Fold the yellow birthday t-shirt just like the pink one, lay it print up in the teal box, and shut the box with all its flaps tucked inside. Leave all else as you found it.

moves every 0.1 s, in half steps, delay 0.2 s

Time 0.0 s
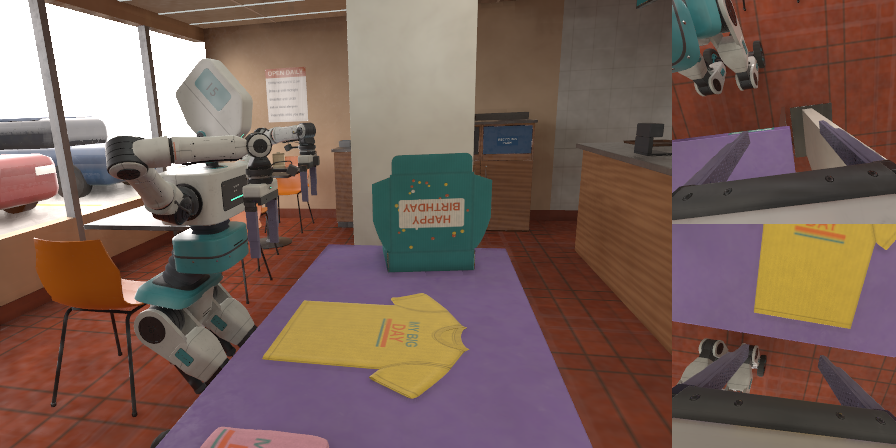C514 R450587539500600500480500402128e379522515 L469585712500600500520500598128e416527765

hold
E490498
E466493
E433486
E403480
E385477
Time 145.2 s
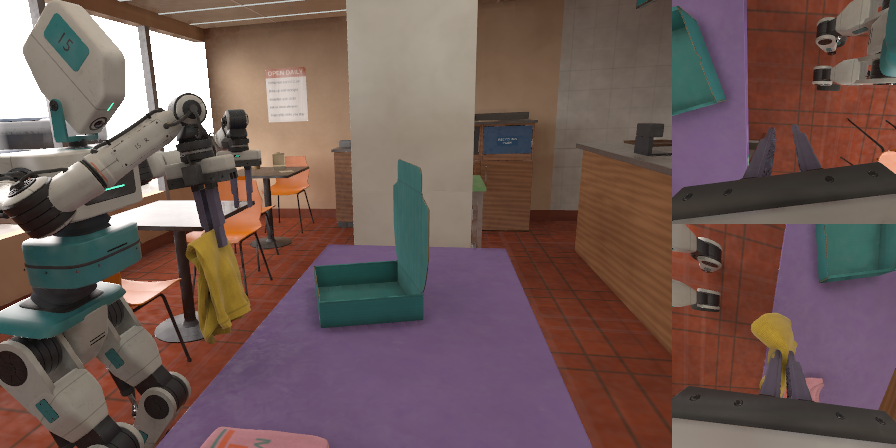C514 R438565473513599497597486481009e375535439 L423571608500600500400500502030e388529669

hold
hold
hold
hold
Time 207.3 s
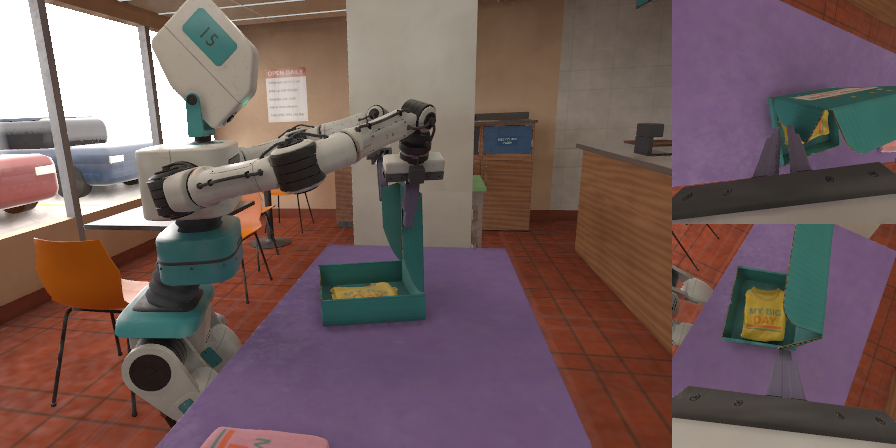C514 R540568520498594534600500508000e482524455 L534569603502594466507466406013e465525654

R498502518 L502500482
R498502518 L500500482
R496500516 L498500480
R494498514 L498502480
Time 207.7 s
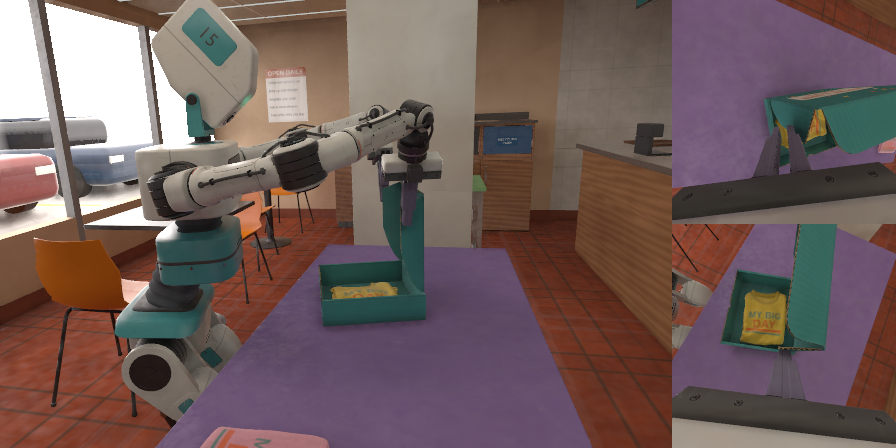C514 R540569524497594534600500508000e483524457 L534569599502594466507466406013e466524652

R490500508 L492502486
R486504502 L486504494
R482506500 L480506498
R476508498 L476510498
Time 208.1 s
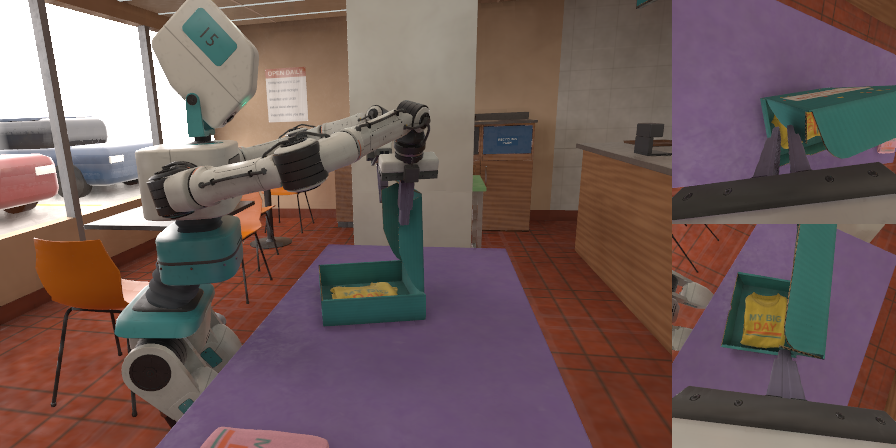C514 R538569526498594534600500508000e483524458 L533569596502594466507466406013e467524652

R470512498 L470512496
R468514498 L468514496
R468518496 L466518497
R466520497e486504474 L466520497
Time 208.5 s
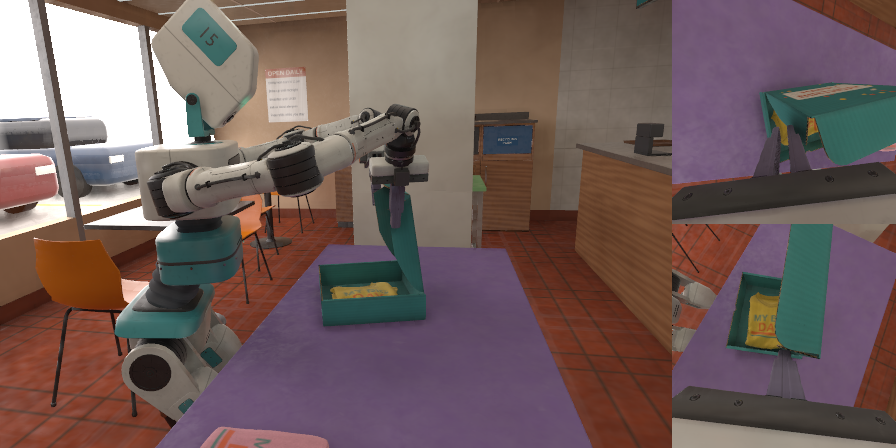C514 R532571526498594534600499508000e481525453 L527571596503594466507466406013e464526656

R466522499 L466520497
R466522499 L466522499
R466524499 L468524498
R468524498 L470524496
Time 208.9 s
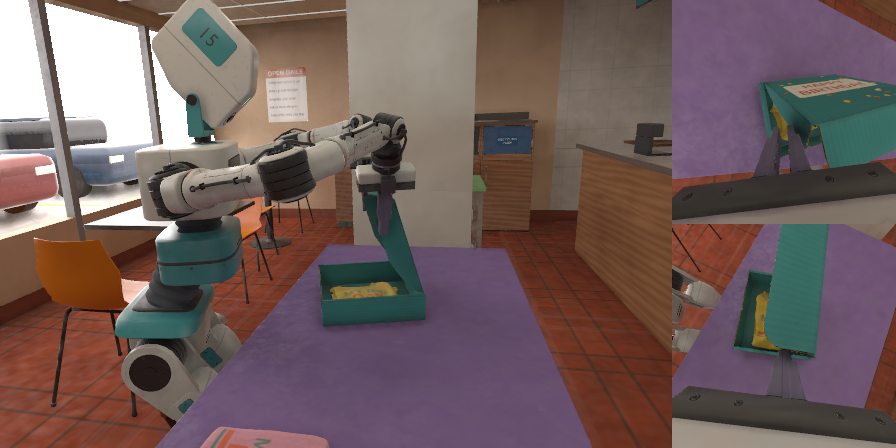C514 R525575525498594534600499508000e478526447 L519575595503594466507466406013e459528661

R472522498 L472522496
R476522498 L474522498
R478520498 L478520498e486500512
R482516498 L484516498
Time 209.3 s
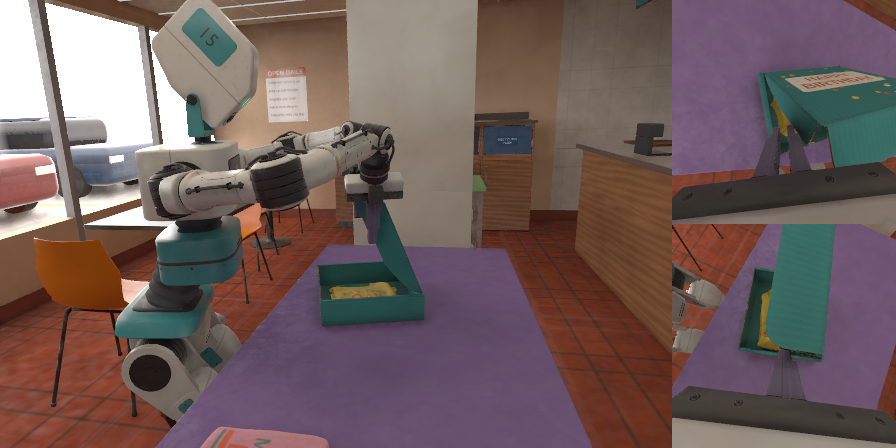C514 R518580524498594534600499508000e476529443 L513581595503594466507466406013e456530666

R492510498 L492508500
hold
R500500500
hold
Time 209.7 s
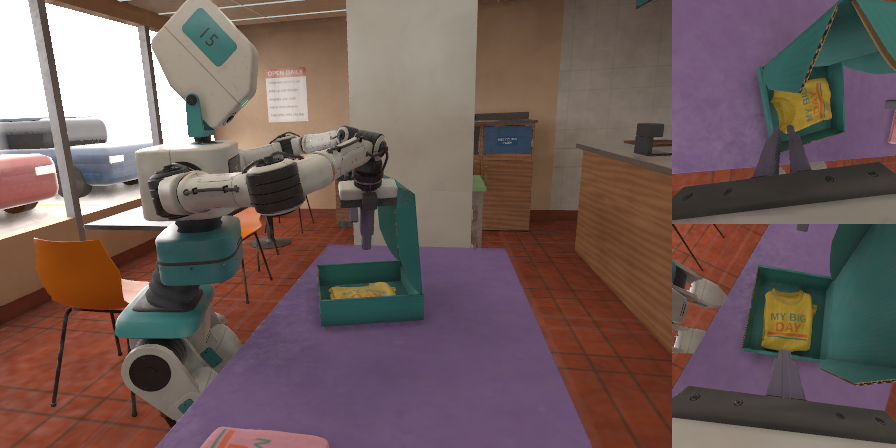C514 R515583524498594534600500508000e474531441 L510584595502594466507466406013e453531668

R502498496500498500515 L502498504500498500511
R514490472498488498500 L512490528504490502500
R525482448494476496530 L523480552506482506523
R531476446494470494500e498486500 L527476558508478508500
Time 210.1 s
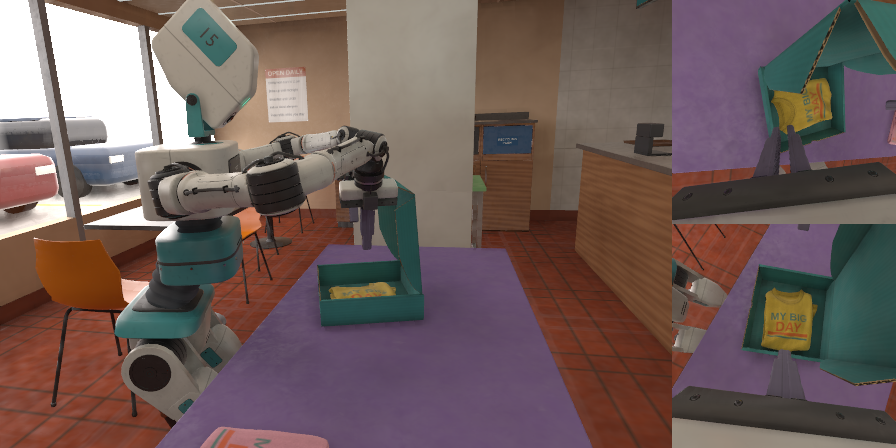C514 R516582522497594533599499512000e474531440 L511583597503594467511467406013e453530668

R533476451494470492526e502482506 L531478556508476508518
R533478457492470492500 L531478546508476508500
R533480463492470494515 L531478536508476508512
R534480473492470494500 L532476526510478506500
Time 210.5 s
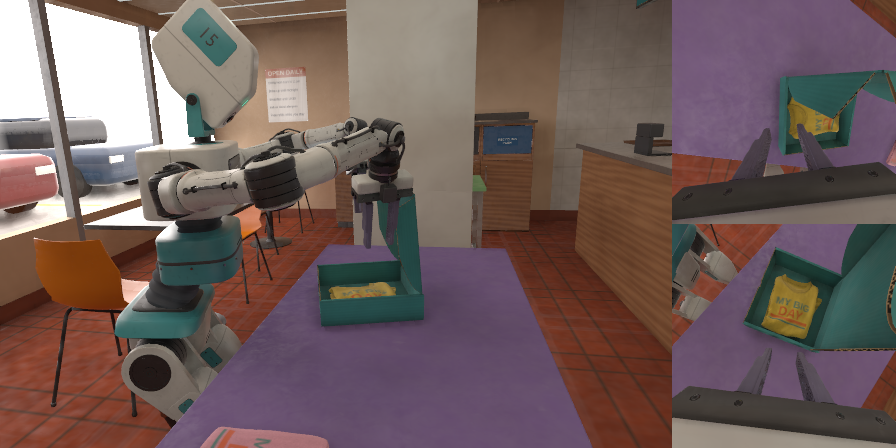C514 R523578511495596528595496532045e474528440 L517578608502596472527472408048e453528667

R536478481492470492509 L530478516510478506509
R542476489494472492500 L534476503508478506500
R546474497494474494510 L538474497508478506510
R546474505492474494500 L542476495508480506500
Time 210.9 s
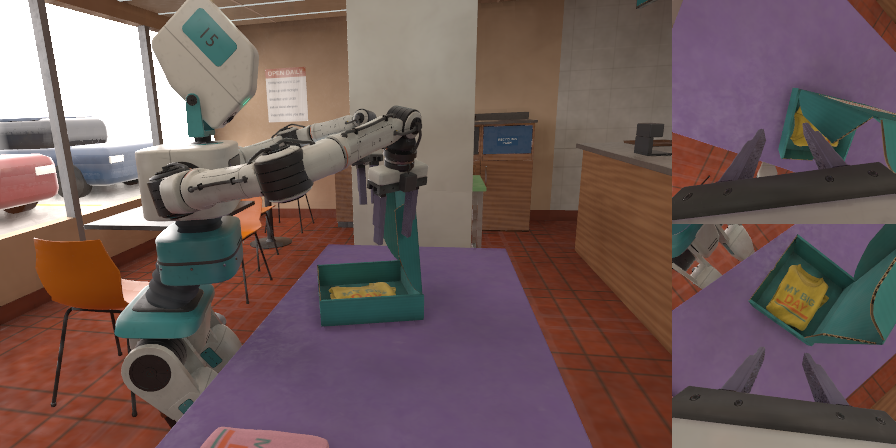C514 R531573506494597522584494553069e477526446 L524573613501598479544480413069e457524663

R544476511492472492509 L544476493508480506509
R536480515494472492500 L540480493508478506500
R528486522494476494500 L534486491506480506500
R516492530496484496500 L526490484504486504500
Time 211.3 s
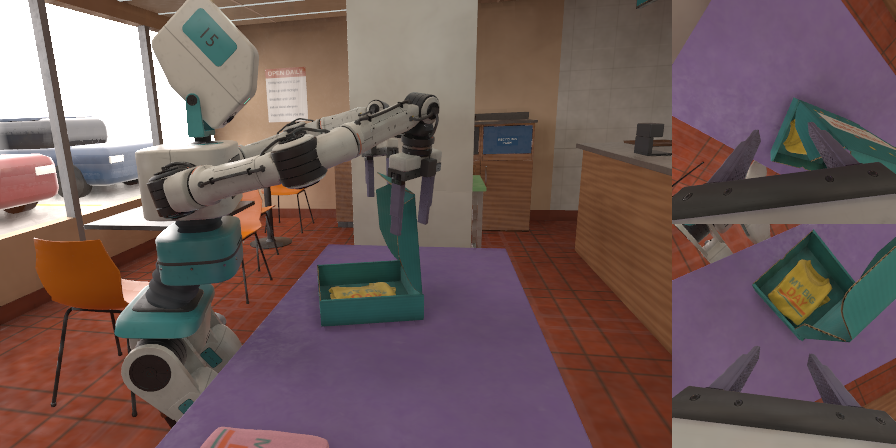C514 R541567508494599515571493570088e483522458 L533567612499599484559488420088e465519651

R509496540498490496500 L520494474504494500500
R503496546498494496500e506488532 L511498458504496500500
R501498552498496498500 L507498448502496500500
R501498548500494498500 L503498448502496500500
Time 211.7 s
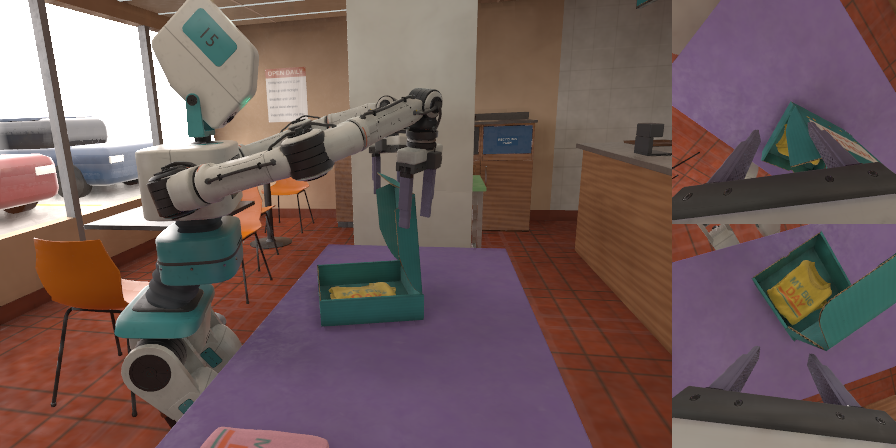C514 R544565515495599512562494579088e486520467 L538565607498599487566492425088e471517641

R499500544500494498500 L501500452502496502500
R499500536 L499500458
R498500532 L499500466
R496500528 L500500472
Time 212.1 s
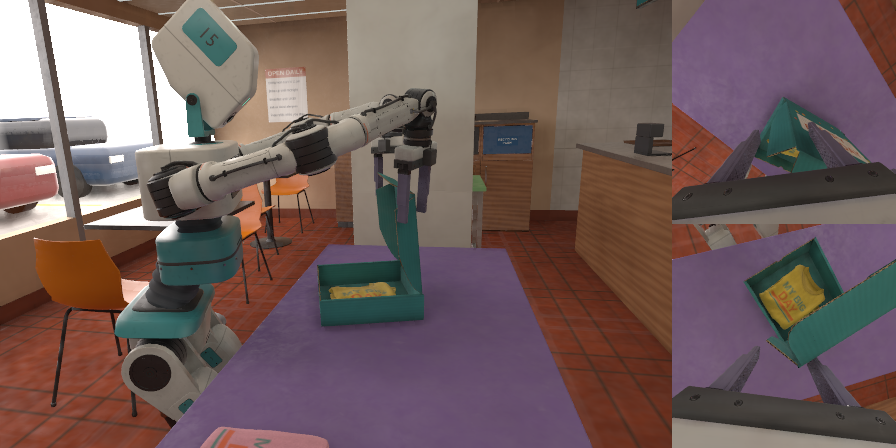C514 R544565525496599511558494581088e488519475 L539565595497599489569494427088e474516633

R494500526500500500497 L498500474498500498497
R496500524 L498500476
R496500522 L498500480
R494500518500500500497 L498500480
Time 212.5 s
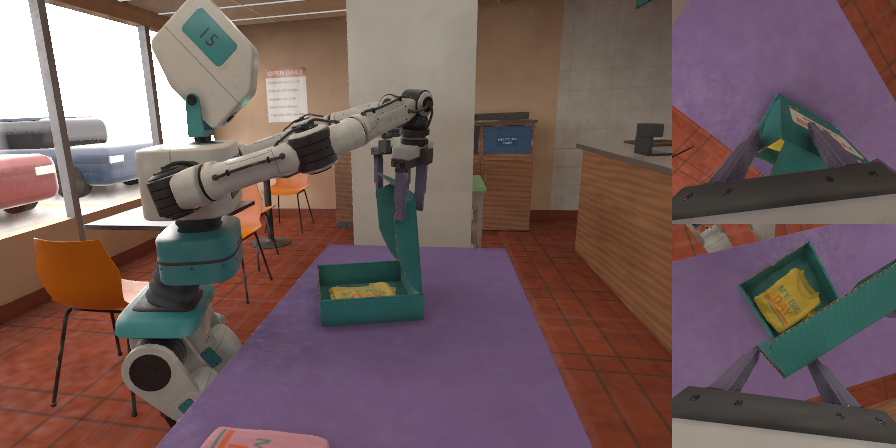C514 R543565531496599511558494581088e488519480 L538565589497599489569493428088e475516629

R492500514 L498500484
L500500490
hold
R500500502502500500497 L500500500
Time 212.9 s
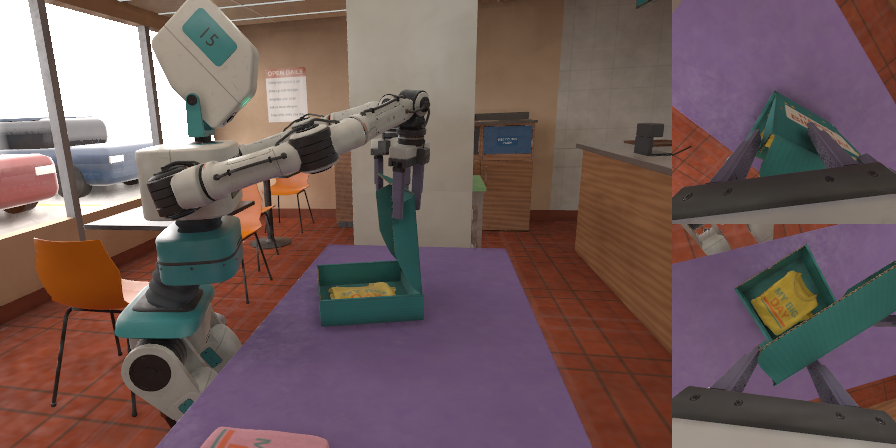C514 R542565535496599510558494581084e488519482 L538565586497599488569493427085e475516628

R500500502502500500490
hold
R500500500500500500509
hold
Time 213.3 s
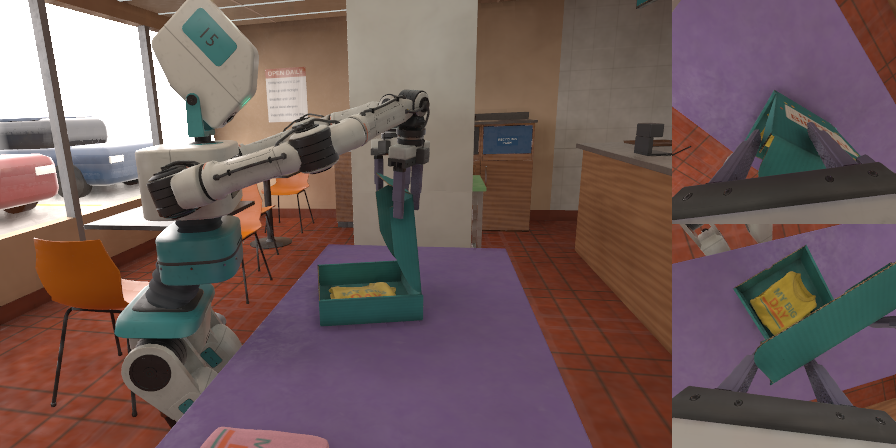C514 R542565535496599511559493581075e488519482 L538565586497599488569493428085e475516628

hold
hold
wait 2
R492502498502502500495 L494502502498496500494
R486504496504506498500e495498464 L486504502496494498500
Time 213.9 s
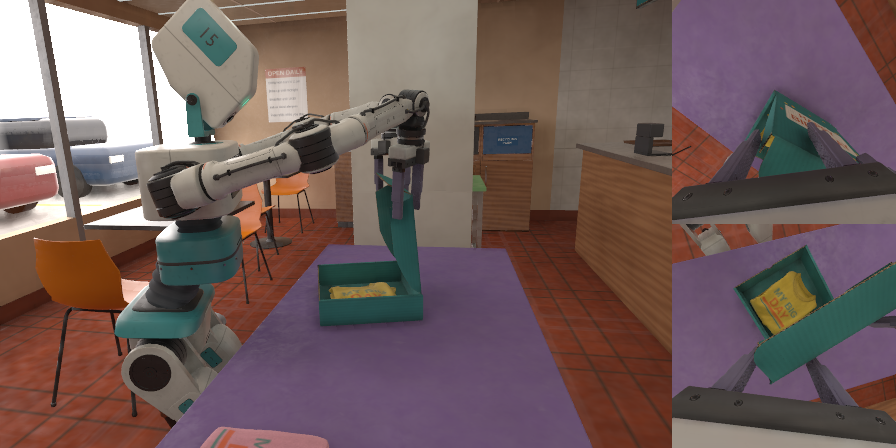C514 R542565535496599511558494581084e488519482 L538565586497599488569493428085e475516628

R480506496506504496500 L480506500494496494500
R476508496508500496500 L476508498494500494500
R474510498510498496500 L472510496492502494500
R472512498510498494500 L470512496492502494500
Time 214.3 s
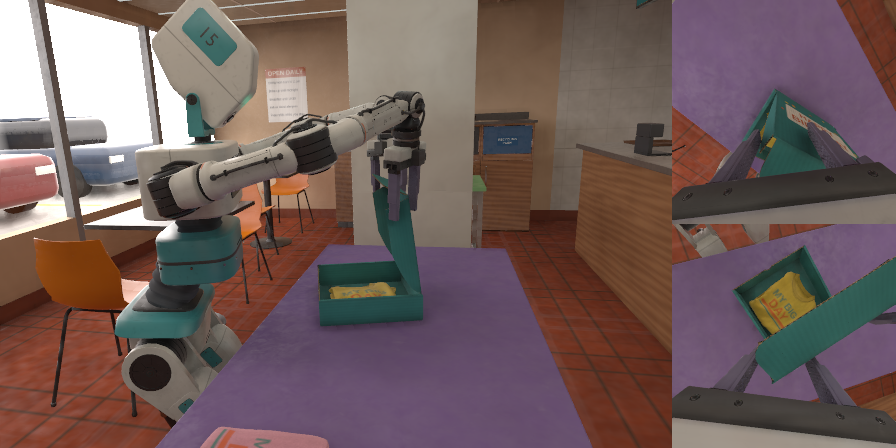C514 R538566534499599514560489579079e487519472 L535566586501599485570489430085e472517637

R468514498510496494500 L468514496492502492500
R466514499510496494500 L466514497490504492500
R464514499510496494500 L464516497490506492497
R464516499512496492500 L464518497490506492500
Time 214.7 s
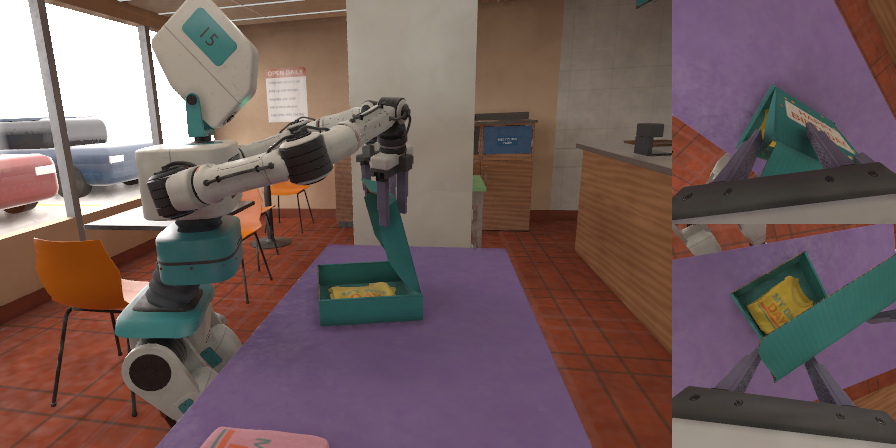C514 R532568534503598521558482580079e485522463 L529568585506598480568481429079e469519646

R464518499512494492500 L464520497490506492500
R464520499512494494500e479516456 L464522497492506492500
R466522501510492494500e477514458 L464522497492508494500
R468524500510492494500 L466524497492508494500e471516534
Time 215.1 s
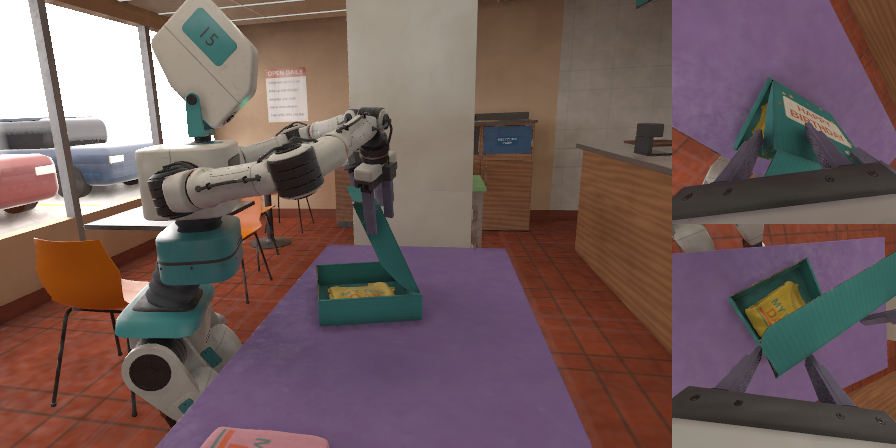C514 R524572533509595529553471579079e481527452 L521572585513595472564471429077e462523657

R472524498510492496500 L472524496492508494500e472514530
R476520498508494496500 L476522498494508494500
R480516500506494498497 L480518498496506496500
R486512500504496498496 L486514498496504498500
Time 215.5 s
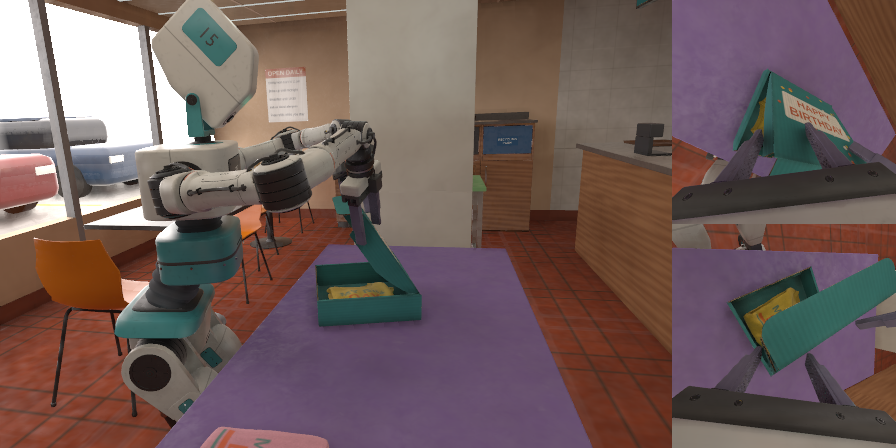C514 R517577533512592537547462580080e476530443 L514577584517592465558462428077e455527665

R494506500
R498502500 L498504500
R500502500502500502514 L500502500500500500503
R500502500500500500503 L500500500
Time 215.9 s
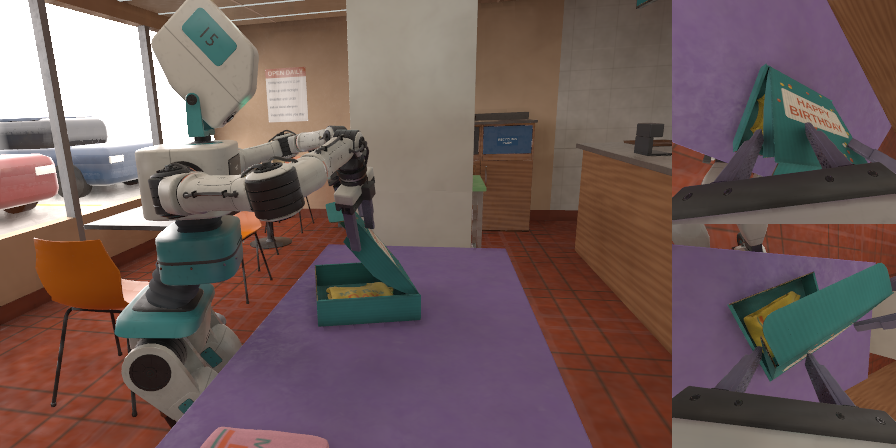C514 R514580533513591540544459580079e474533440 L511580584518591461554458427077e452529668

R500500500500500500500
hold
L500500500500500502497
R500502500500500500497
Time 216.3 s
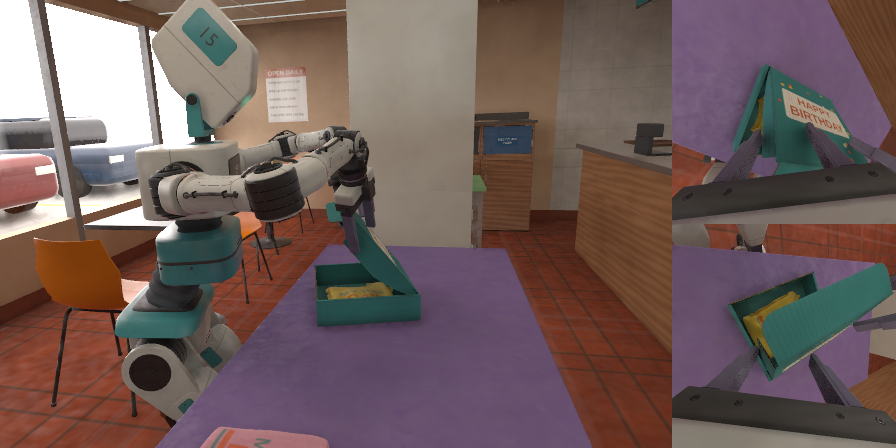C514 R514580533512591540544459580080e474533439 L511580584518591461554458427080e452529668

hold
L500500498
hold
hold
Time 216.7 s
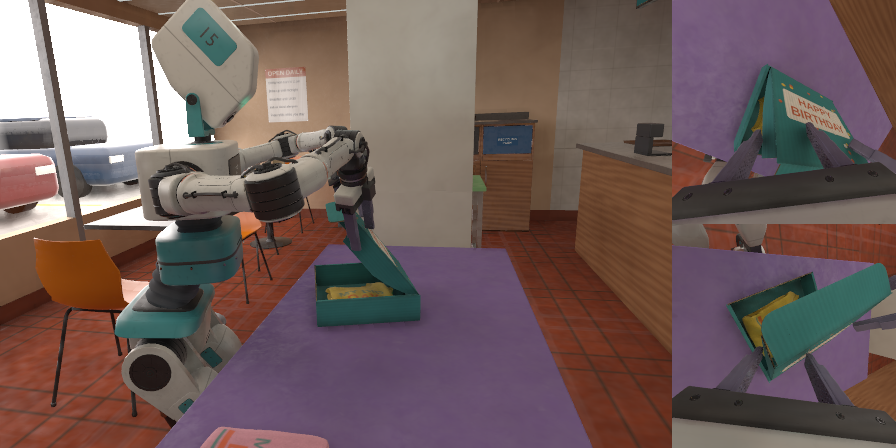C514 R514580533512591541544458579077e474533439 L511580584517591462555459427080e453529668

R494506500 L494506498
R488512498500498500503 L488512498500502498500
R482518500502496498500 L482516498498504496500
R478522500506492496500 L478522498496506496500
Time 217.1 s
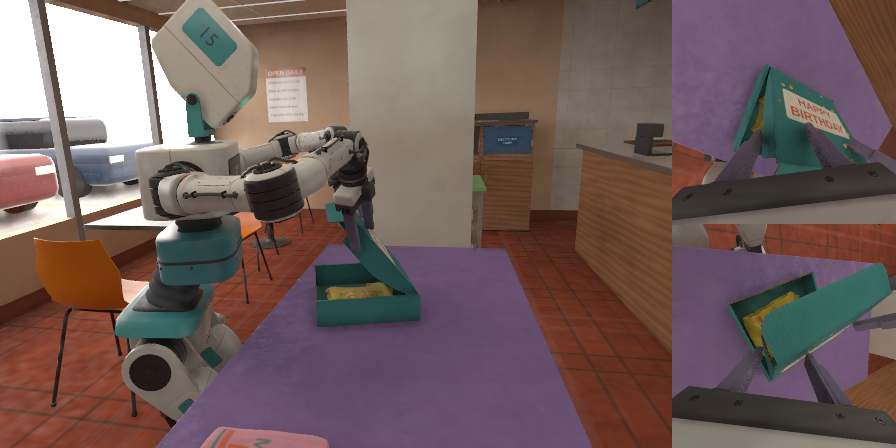C514 R513581533512591541544458580077e473534439 L510581584517591461554459427077e452529669

R476526500508490496500 L476526496494510496500
R476530500508490496500 L476530496492512494500
R476532500508488496500 L476534496492512494500
R476532500506488496497 L478534498494512496500
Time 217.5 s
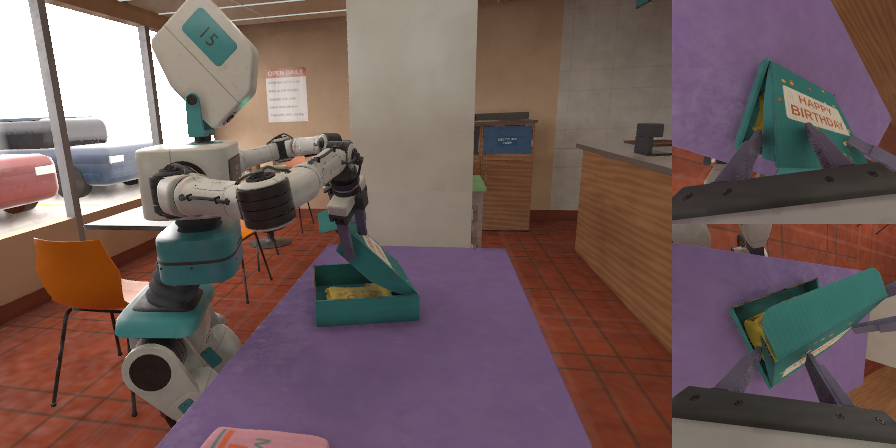C514 R509585533512589545539454580080e470537435 L506585583518589458549455426078e449532672

R480532500506488496500 L480534498494512496500
R482534500506486496500 L480536496494512496500
R482534500506486496500 L482534496496514496500
R484534502504488498500 L486532496496514496500
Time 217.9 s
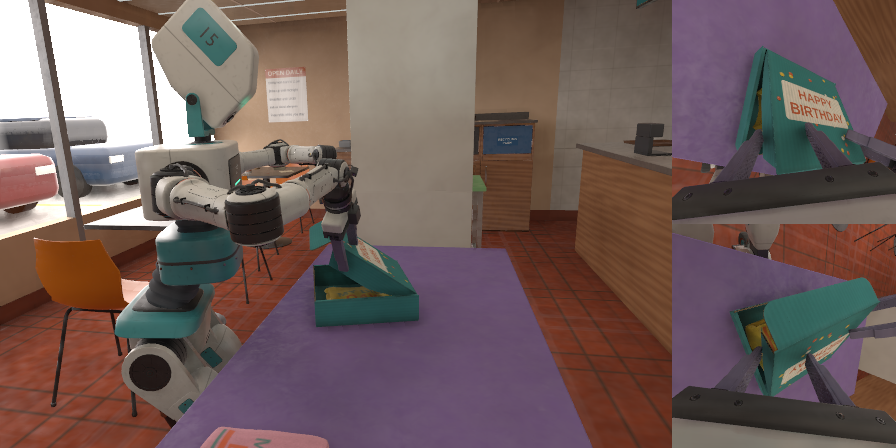C514 R504592533511586550530449580078e466541431 L501592583518585451540448424078e443537675

R486532502502488498500 L488532498498512496500
R488530500502488498500 L490530498498512498500
R490528500502490498500 L490528498498510498500
R494524500502492498500 L492524498498508498500
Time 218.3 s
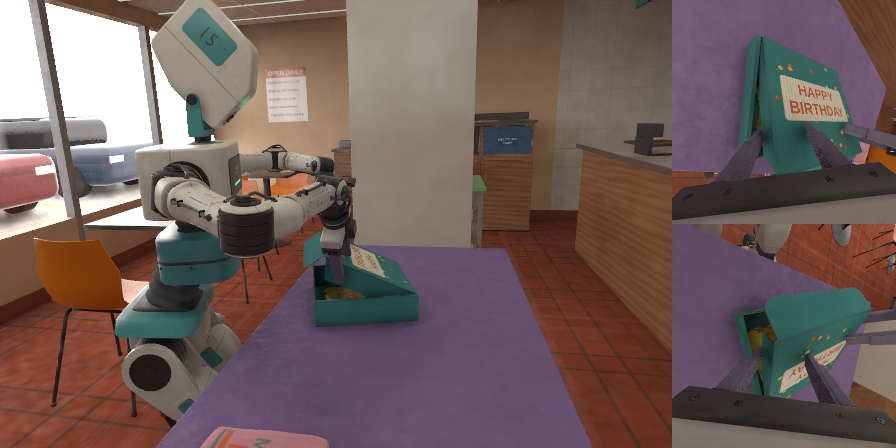C514 R501600533508584554520445581078e463545429 L497600582516583447531445422078e440541677

R496518502502492500500 L494518498500506500500
R498512500500494500500 L498512498500504500500
R498508500 L500508498500504500500
hold
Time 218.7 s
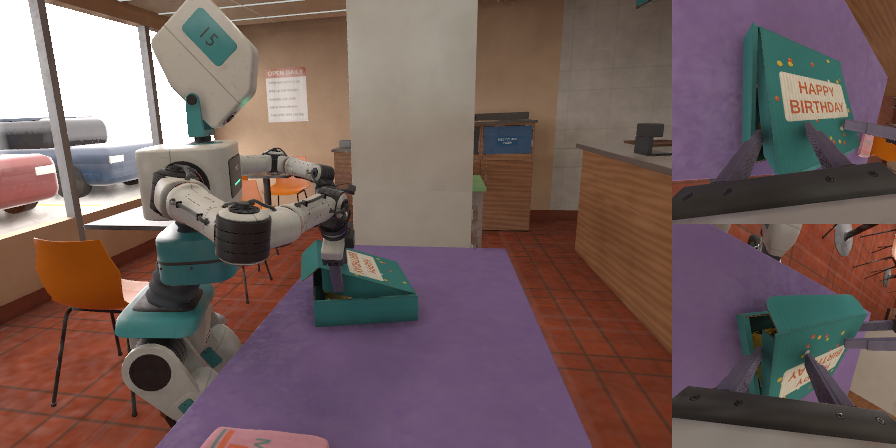C514 R499605533505582556514444581078e462548428 L496605582513583445525444421078e440544677

L500500500
hold
L500498502
R500500500 L496488514
R500500498 L492476524
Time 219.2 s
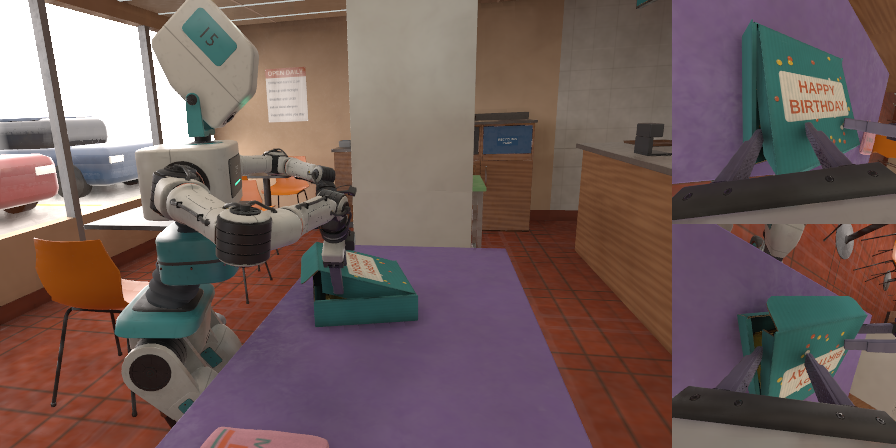C514 R499606533505583556513444582078e462548428 L495606582512583445523444421078e440544677

R500500496 L494472522
R500502494 L502472516500500500511
L528468504500504496500e514484494
L552466491500510494519
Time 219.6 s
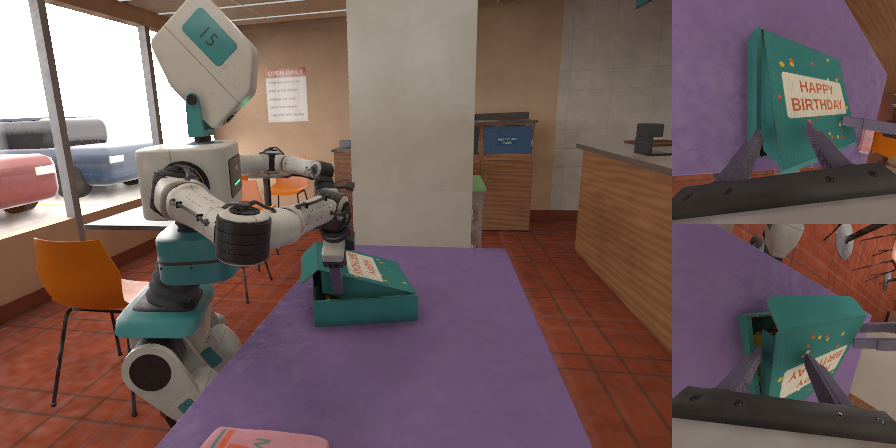C514 R499606533505583556513444582078e461548428 L494602586512583445523444421077e436543679

R502500500 L572470485500512494500
L580478483500514492517
L570488481500518488500
L556498481498524484500
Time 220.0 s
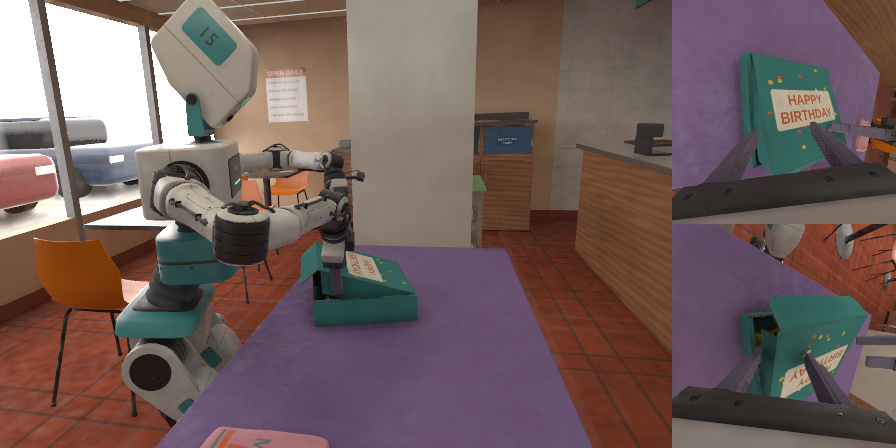C514 R499606532505583556513444582078e461548428 L507594584512582444515443419104e447540673

L548502479498526482500
L544504475498526482500
L540506473500524482500
L538508471500524482500
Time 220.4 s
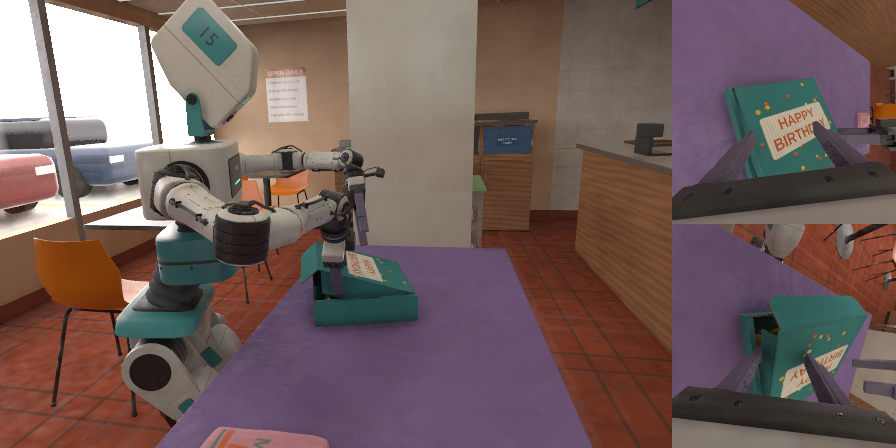C514 R499606532505583556513444582078e461548428 L519593579510580441493441420105e456543666

L536508469498526482500
L532508468498526482500
L528510470498526484500
L526512472500526484500
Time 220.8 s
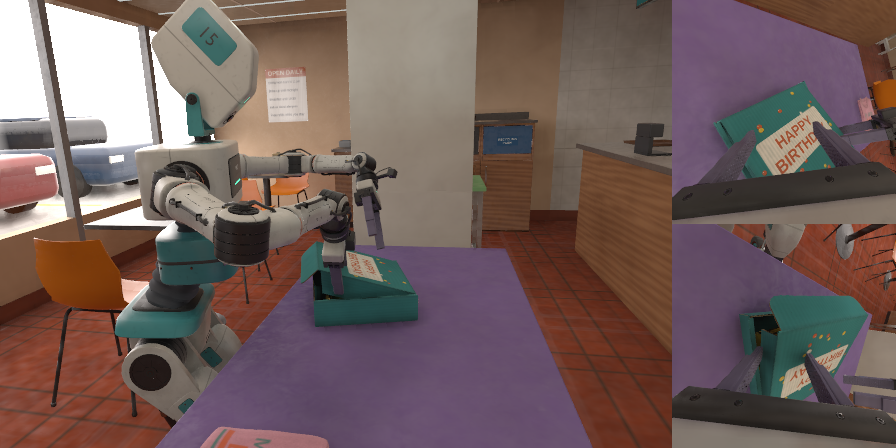C514 R499606532505583556513444582078e461548428 L527595574508578438472442423105e461545661

L524512474500524482500
L522514476498524482500
L520520478498524484500
L518524478500522486500
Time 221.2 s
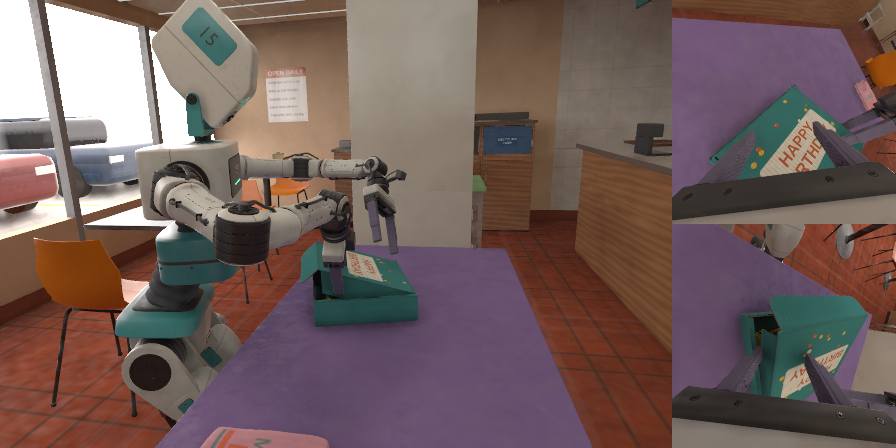C514 R499606532505583556513444582078e461548428 L532597567505577436450447432105e467548653

L518530478500520486500
L516536478498518486500
L510536484498518488500
L506532490500518488500
